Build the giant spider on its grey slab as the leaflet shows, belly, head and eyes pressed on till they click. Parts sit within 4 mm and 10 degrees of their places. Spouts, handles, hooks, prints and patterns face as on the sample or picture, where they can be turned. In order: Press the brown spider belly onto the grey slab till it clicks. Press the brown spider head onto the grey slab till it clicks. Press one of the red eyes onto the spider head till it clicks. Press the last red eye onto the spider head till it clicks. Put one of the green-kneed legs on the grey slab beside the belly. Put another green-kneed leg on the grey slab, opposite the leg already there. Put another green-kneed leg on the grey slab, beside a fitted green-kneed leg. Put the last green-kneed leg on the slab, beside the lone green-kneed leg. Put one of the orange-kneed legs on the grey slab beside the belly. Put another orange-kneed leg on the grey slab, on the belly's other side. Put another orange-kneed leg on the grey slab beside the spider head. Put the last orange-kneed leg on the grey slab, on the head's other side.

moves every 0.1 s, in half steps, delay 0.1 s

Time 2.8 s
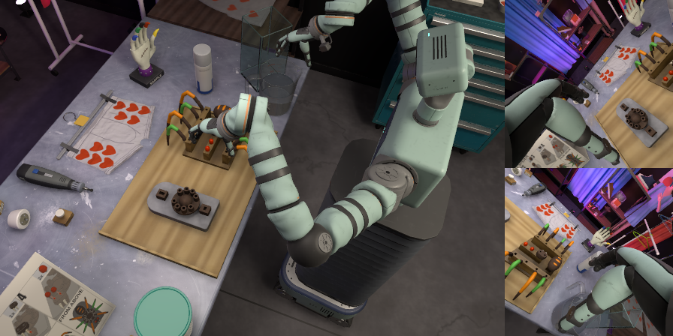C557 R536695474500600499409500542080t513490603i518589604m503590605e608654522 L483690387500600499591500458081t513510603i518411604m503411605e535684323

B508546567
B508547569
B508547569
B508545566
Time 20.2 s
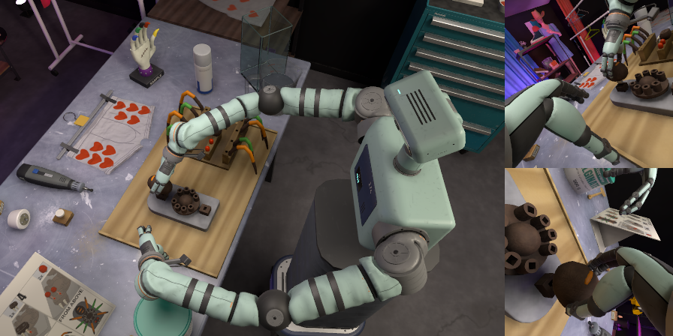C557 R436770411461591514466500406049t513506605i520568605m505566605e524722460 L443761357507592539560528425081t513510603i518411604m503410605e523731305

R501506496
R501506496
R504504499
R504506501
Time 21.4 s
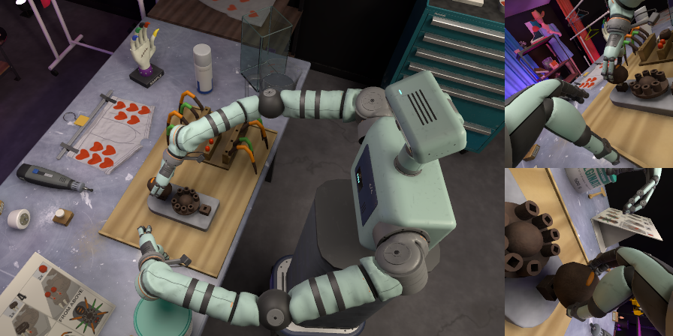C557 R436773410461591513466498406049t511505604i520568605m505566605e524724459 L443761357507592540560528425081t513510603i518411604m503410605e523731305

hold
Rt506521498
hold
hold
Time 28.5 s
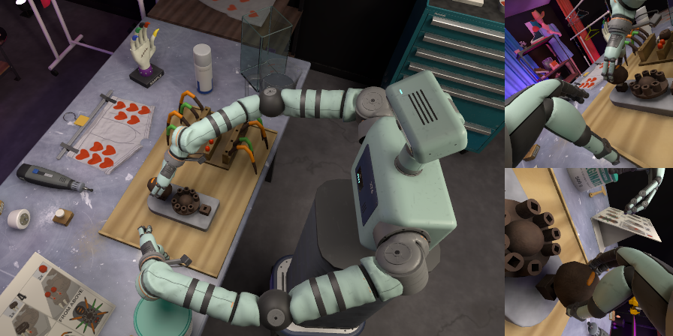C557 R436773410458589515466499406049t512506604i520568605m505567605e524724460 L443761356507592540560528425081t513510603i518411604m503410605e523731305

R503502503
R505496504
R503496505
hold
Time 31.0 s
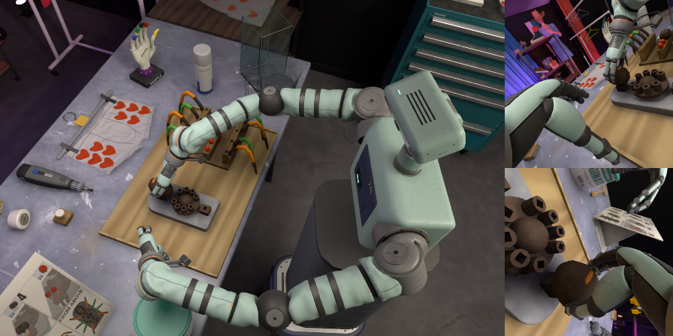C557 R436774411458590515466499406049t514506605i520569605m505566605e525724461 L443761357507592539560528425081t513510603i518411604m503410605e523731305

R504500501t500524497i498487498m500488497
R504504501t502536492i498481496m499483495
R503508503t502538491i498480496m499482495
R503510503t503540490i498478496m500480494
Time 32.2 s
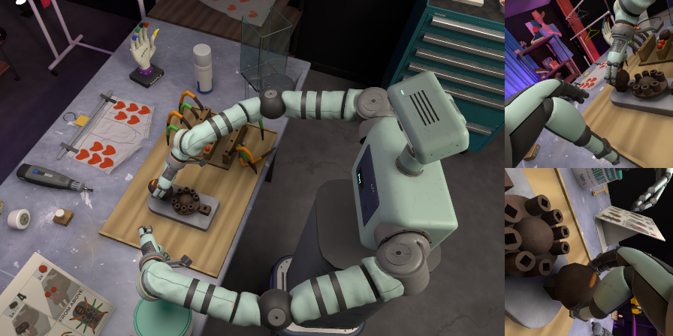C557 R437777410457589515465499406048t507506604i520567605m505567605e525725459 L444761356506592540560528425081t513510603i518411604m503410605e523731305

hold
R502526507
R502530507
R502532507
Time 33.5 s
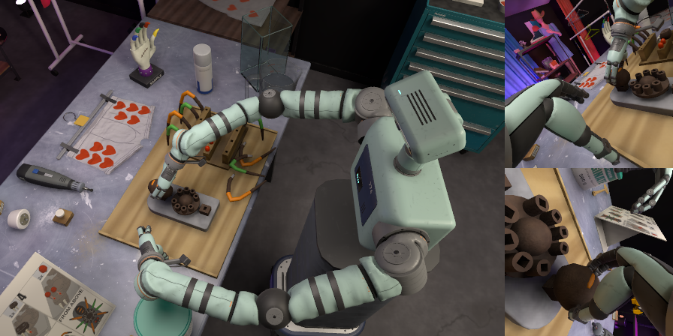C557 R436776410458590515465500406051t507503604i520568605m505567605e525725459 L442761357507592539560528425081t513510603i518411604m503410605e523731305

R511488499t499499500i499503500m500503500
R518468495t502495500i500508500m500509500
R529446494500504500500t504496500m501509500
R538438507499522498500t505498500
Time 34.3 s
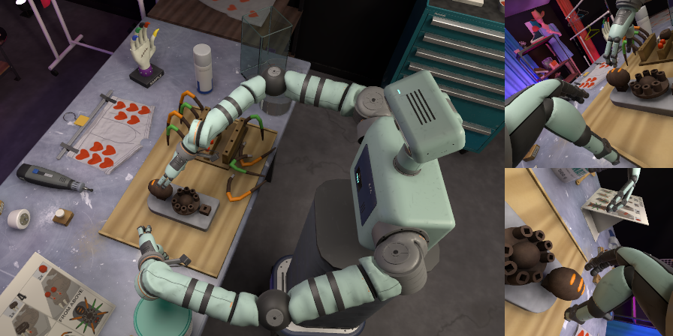C557 R446762414466591525441500420060t512502605i520575605m506576605e527711472 L443761357507592539560528425081t513510603i518411604m503410605e523731305

R520498544495562494500t500497500i500501500
R520498544495562496500
R520498544494562498500t500497500
R522498546494562498500m500501500
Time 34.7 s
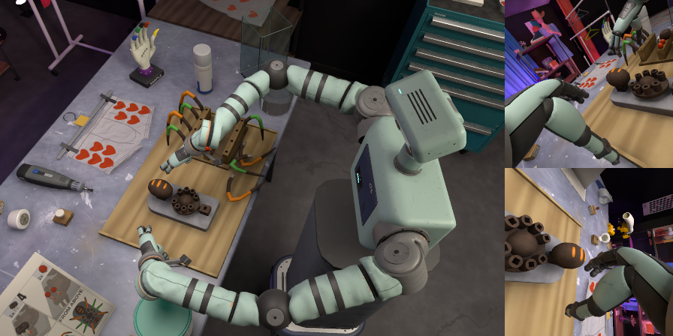C557 R450762423481592533413500450056t513505605i520574605m506574605e528709475 L443761357507592539560528425081t513510603i518411604m503410605e523730305

R523500547494560498500
R522500546494560498500e496488493
R522498546496562499500
R522498546496562501500
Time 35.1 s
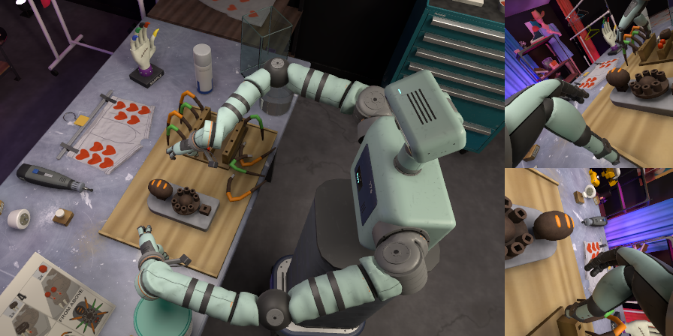C557 R456762434500594533400500500058t513504605i520575605m506575605e528707475 L443761357507592539560528425081t513510603i518411604m503410605e523731305

R522498546494562500500
R523498549496562501500
R523498549495560503500
R523500549495560503500
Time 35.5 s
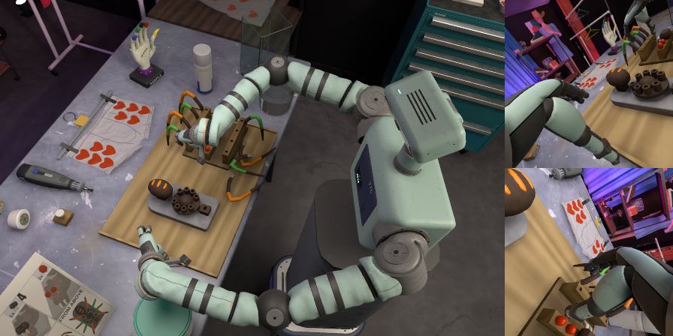C557 R460762445514595526411500546058t513504605i520575605m506575605e528704475 L443761357507592539560528425081t513510603i518411604m503410605e523731305

R523500549495562503500
R523498547497562503500
R523498547499560504500
R523500547498560506500
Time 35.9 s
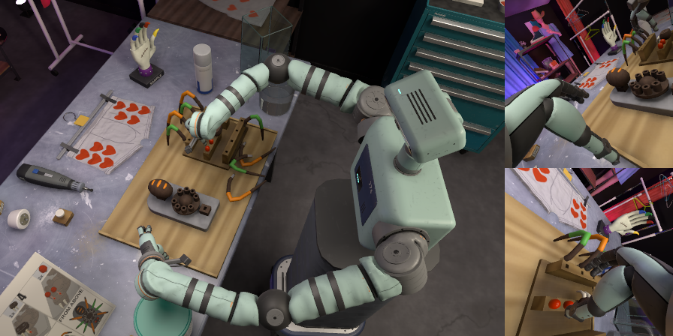C557 R465763455521597514442500582058t513504605i520575605m506575605e528702475 L443761357507592539560528425081t513510603i518411604m503410605e523731305

R523498547498560506500
R525498547498560506500
R525498547498560506500
R525498549501560504500
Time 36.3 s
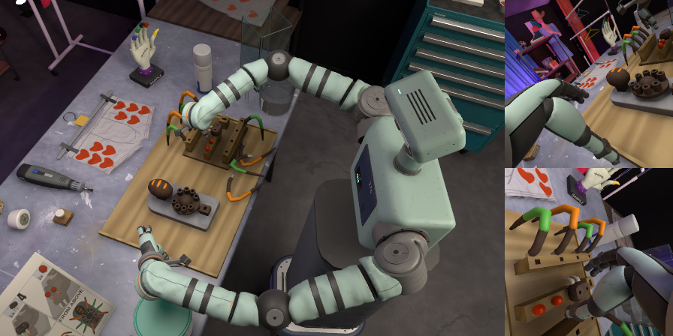C557 R469763464521598504479500598058t513504605i520575605m506575605e529700475 L443761357507592539560528425081t513510603i518411604m503410605e523731305

R524502545501558504500
R522512532501546504500e497496491
R519520520501530502500e492494485
R512514510e495496488
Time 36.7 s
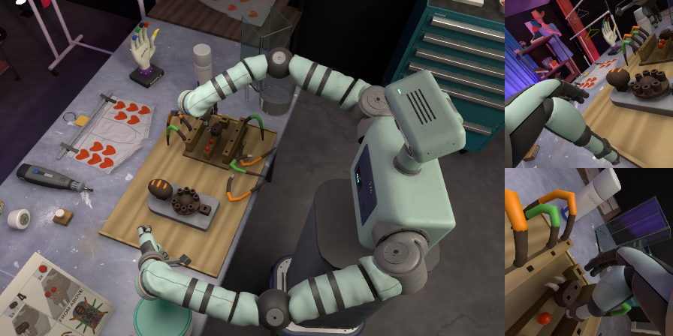C557 R474765475516598495527501596058t513504605i520575605m506575605e529698476 L443761357507592539560528425081t513510603i518411604m503410605e523731305

R506502502500504500500
hold
hold
hold
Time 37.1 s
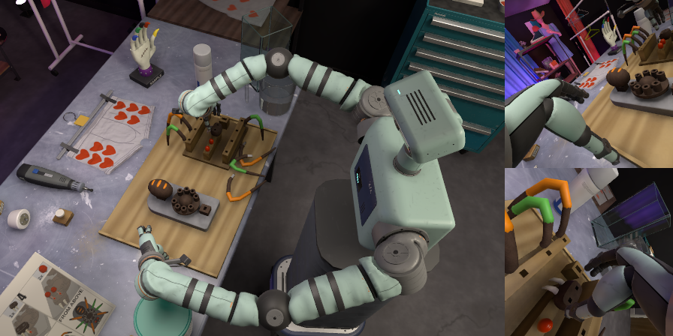C557 R475768476516599494534501594058t513504605i520575605m506575605e529697475 L443761357507592539560528425081t513510603i518411604m503410605e523731305

hold
R504510499
R509524498
R509530498
R509530498502500501500t500501500i500498500m500497500
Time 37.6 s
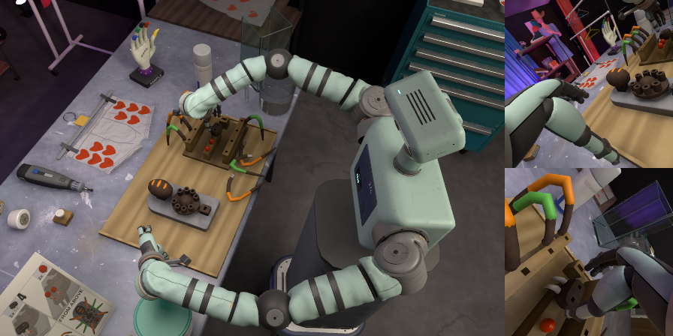C557 R476770476516599494533501594058t513504605i520575605m506575605e528699475 L443761357507592539560528425081t513510603i518411604m503410605e523731305

R507524498t500503500i500495500m500495500
R507520498m500495500
R507510498t500503500i500495500m500495500
R504500499t500503500i500495500m500495500
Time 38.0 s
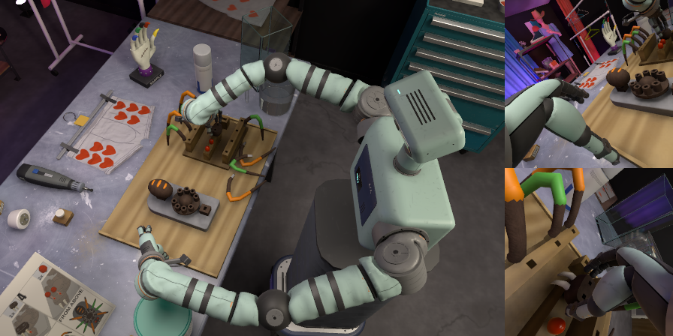C557 R477777476516599495533500594052t513506605i520571605m505571605e528702474 L443761357507592539560528425081t513510603i518411604m503410605e523731305

Rt500503500i500495500m500495500
Rt500503500i500495500m500495500
Rt500503500i500495500m500495500
Rt500504500i500501500m500495500
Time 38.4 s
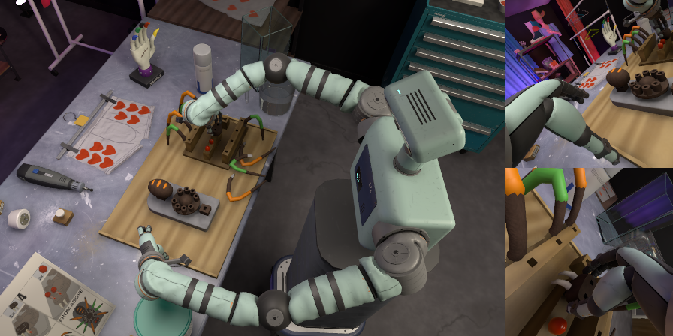C557 R477777476516599495533500594044t513509605i520565606m505566605e528702475 L443761357507592539560528425081t513510603i518411604m503410605e523731305

Rt500499500i500501500m500500499
Rt500506499i500496499m500496498
R503492497t501514498i499491499m500493498
R503468497500498500500t501519497i499489498m500490498
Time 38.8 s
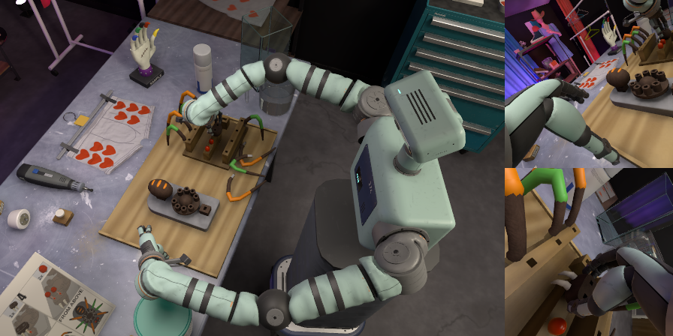C557 R477777476516599495533500594042t513510605i520565605m505565605e528702475 L443761357507592539560528425081t513510603i518411604m503410605e523731305

R502444492500494500500e503462497
R502446473500474500500t501519497i499488498m499488497e505458497
R501460456500452500500i499489498
R502478446500442500500
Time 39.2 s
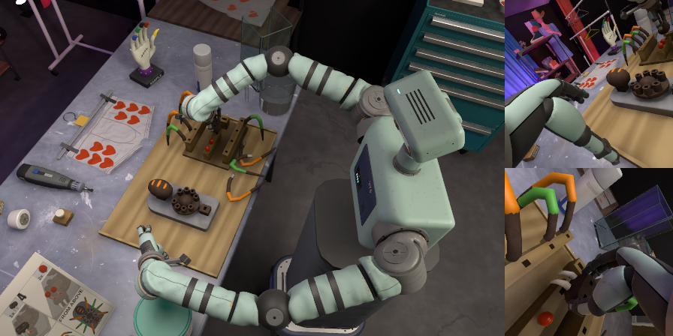C557 R477769474516599496524500597039t513512605i520563605m506564605e529695475 L443761357507592539560528425081t513510603i518411604m503410605e523731305

R500490446500440500500 L504496499
R500494446498440499500
R500496446498440499500
R500496446500440500500
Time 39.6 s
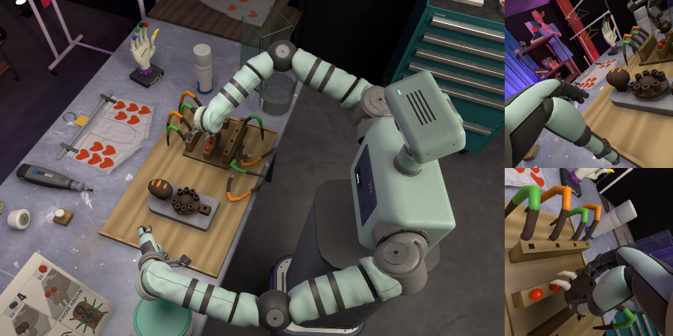C557 R477766462516599504478500598039t513511605i520563605m505563605e531692477 L443761357507592539560528425081t513510603i518411604m503410605e523731305

R502494446500440500500
R502494446500440500500
R502494446500440500500
R502494446498440499500
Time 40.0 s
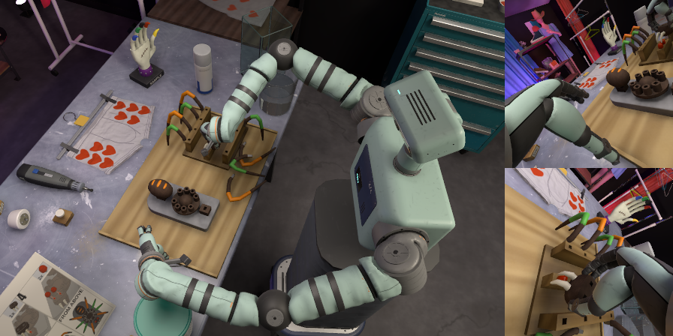C557 R476766450513599511436499577039t513511605i520563605m505563605e532692479 L443761357507592539560528425081t513510603i518411604m503410605e523731305

R502494446498440499500
R501496448498440499500
R501496448500440500500
R501496448499440502500
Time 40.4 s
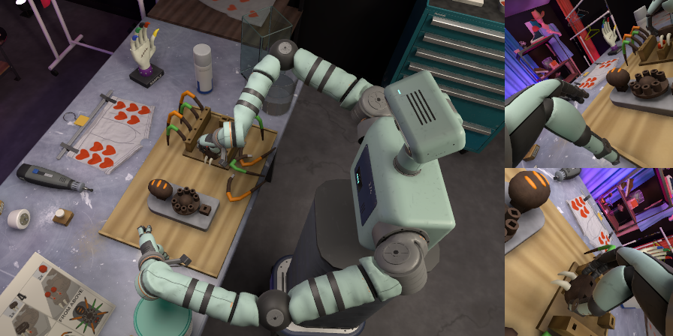C557 R476765438507598516408500540039t513511605i520563605m505563605e533695481 L443761357507592539560528425081t513510603i518411604m503410605e523731305

R501494448498440501500
R501494448498440499500
R501494448498438499500
R501496448498438499500
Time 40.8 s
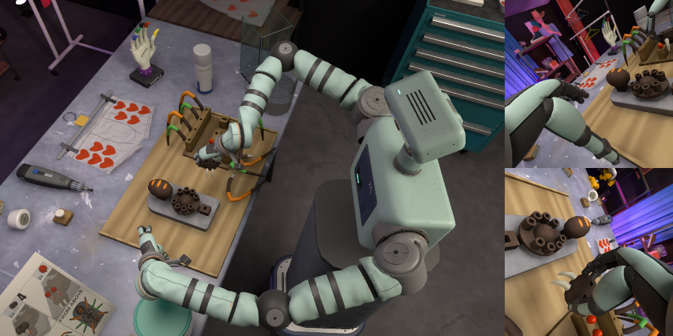C557 R475764426498598517400500494039t513511605i520563605m505563605e533698483 L443761357507592539560528425081t513510603i518411604m503410605e523731305

R501496448500440500500
R501496448500440500500
R501496448498440499500
R499494448498440499500
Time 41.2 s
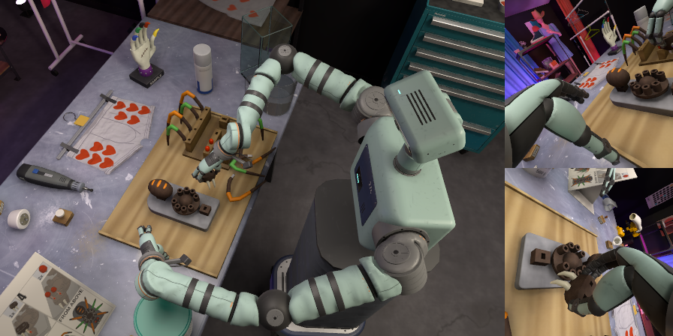C557 R475764415492598516411500454039t513511605i520563605m505563605e533701483 L443761357507592539560528425081t513510603i518411604m503410605e523731305

R499498449498440499500
R500508450498440499500
R500522452498444499500
R500538465500458500500
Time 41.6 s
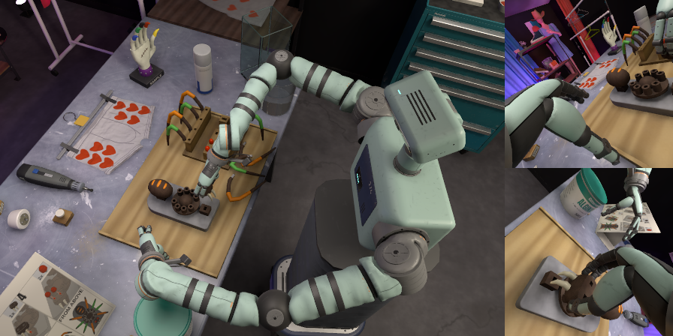C557 R475765402486599509447500415039t513511605i520563605m505563605e530704479 L443761357507592539560528425081t513510603i518411604m503410605e523731305

R502544480500476500500
R502528492499490502500
R504508499
hold
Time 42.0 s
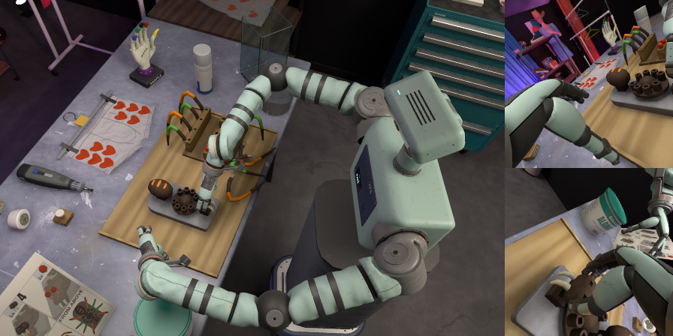C557 R474773397484599505466500406039t513511605i520563605m505563605e528711475 L443761357507592539560528425081t513510603i518411604m503410605e523731305

R504496501500500500500
hold
hold
hold
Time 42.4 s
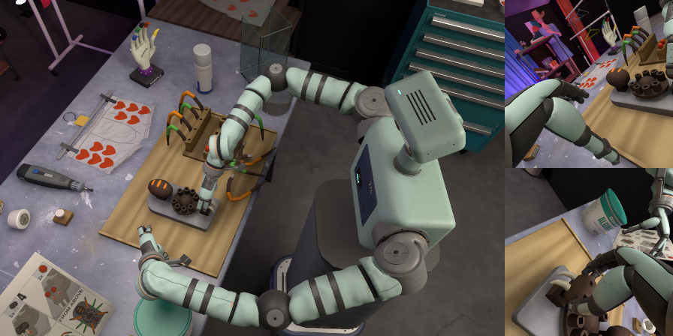C557 R474773397484599505466500406039t513511605i520563605m505563605e528711475 L443761357507592539560528425081t513510603i518411604m503410605e523731305

hold
R504500499504498501500
R504506499505498504500
R504512499
R504516499
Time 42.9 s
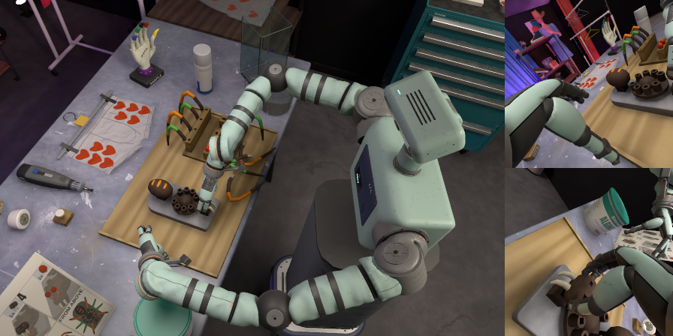C557 R474774397483598507467501406039t513511605i520563605m505563605e528711474 L443761357507592539560528425081t513510603i518411604m503410605e523731305

R502510501
hold
hold
hold
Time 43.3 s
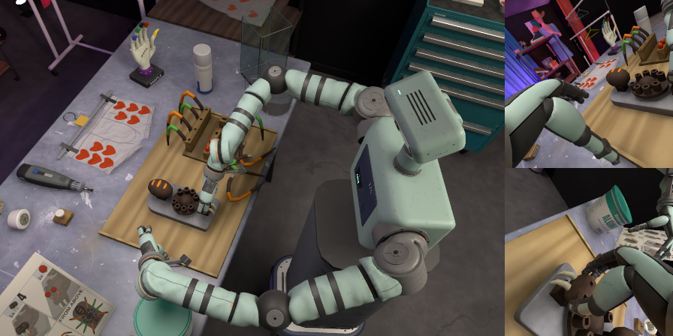C557 R474777396482598507467501406039t512511605i520563605m505563605e528713474 L443761357507592539560528425081t513510603i518411604m503410605e523731305

R504502499t501525495i499487498m500487496
R504506499t501526494m500486496
R506510500i499487497
R506514500t502527494m500486495e499504496
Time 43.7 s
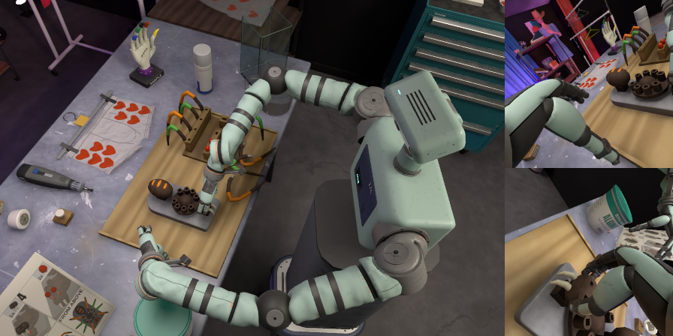C557 R474777396482598507467501406038t511512605i520562606m505563605e528713474 L443761357507592539560528425081t513510603i518411604m503410605e523731305

R508520500
R511524499
R511528499
R508524500
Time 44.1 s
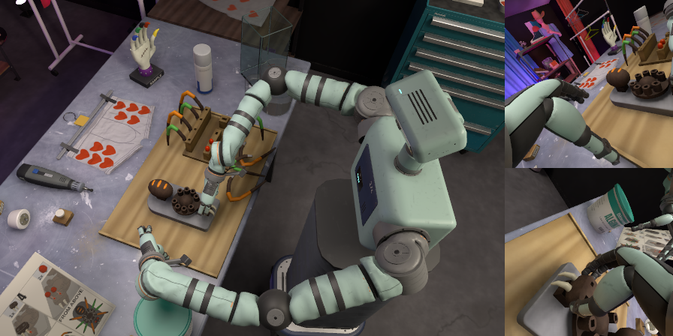C557 R475779396482598507466500406038t510511604i520562605m505563604e528714473 L443761357507592539560528425081t513510603i518411604m503410605e523731305

hold
hold
hold
hold
R504506501t503520497i499491498m501491498
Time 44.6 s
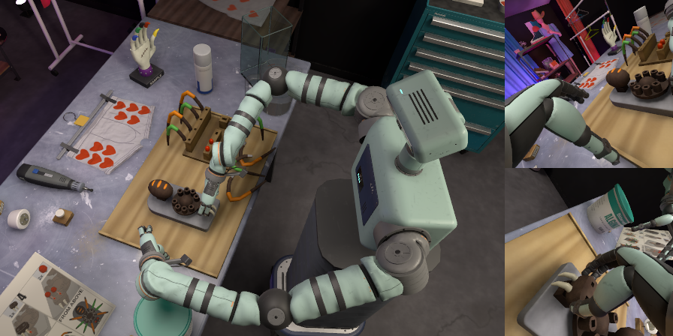C557 R475779396481598507466500406038t510511604i520561605m504563604e528714473 L443761357507592539560528425081t513510603i518411604m503410605e523731305

R502492501t501506500i500497500m500497500
R502490501t500499500i500501500m500501500
R502492501500498500500t499499500i500501500
Rt499498500i500502500m500502500
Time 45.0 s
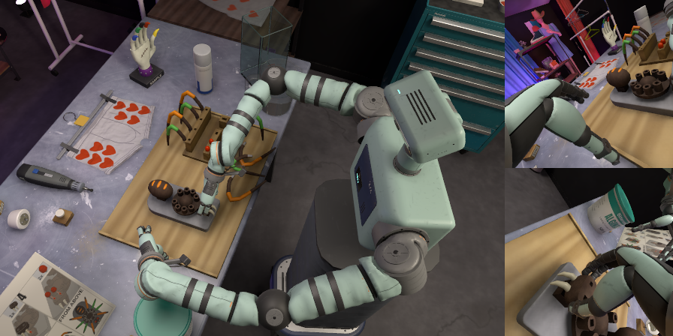C557 R475779396483598508467501406042t511509605i520563605m505564605e528713473 L443761357507592539560528425081t513510603i518411604m503410605e523731305

R506490500t499498500i500502500m500503500
R509470498t500495500i500507500m500506500
R510452503500504500500t502503500i500497500m501498501
R506452535499520498500t502510500m501495501
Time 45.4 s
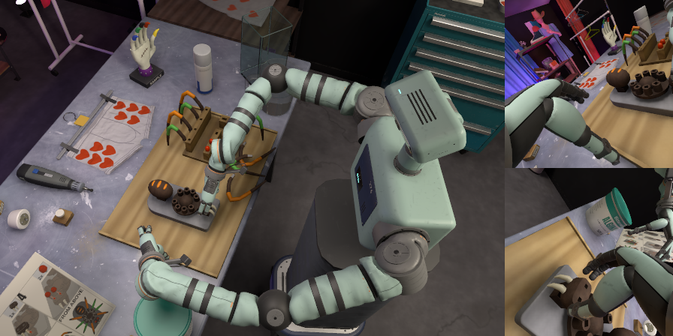C557 R475776396482598507467501406047t510507605i520566605m505567605e528712474 L443761357507592539560528425081t513510603i518411604m503410605e523731305

R502462570498536493500t502512500i500495500m501490500
R497476593496548493500t501511500i500495500m500495500
R494486603493552494500t500505500i500495500m500496500
R495492607492554493500t500500499i500499500m500499500
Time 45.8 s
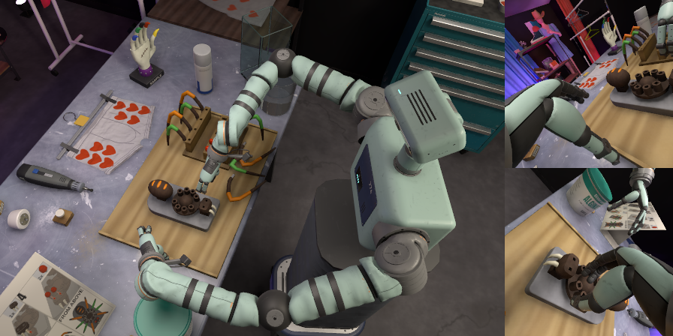C557 R475768412489599509441501420029t513518605i520560605m506559605e533704483 L443761357507592540560528425081t513510603i518411604m503410605e523731305

R493492606492554493500t501506499i500497500m500495499
R493492605493554494500t500502500i500499500m500499500e540486541
R493492605493554494500t500506499i500496499m500497499e539484537
R494492603493554496500t500499500i501500500m500501500e536488532
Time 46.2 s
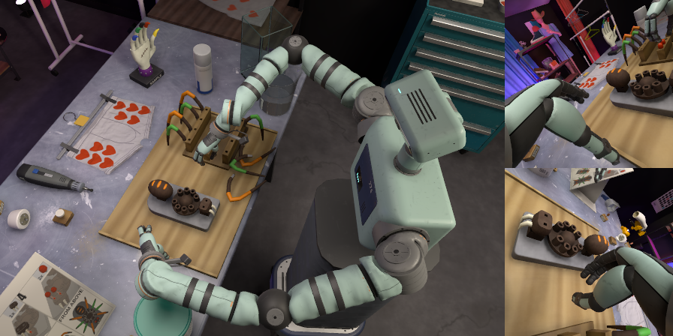C557 R473766436497600505413500451023t513522604i520558605m506556605e543701495 L443761357507592539560528425081t513510603i518411604m503410605e523731305

R494494596492552498500i500501500e532494526
R498508570494538500500e520502517
R500522542498522499500
R501516519500510500500
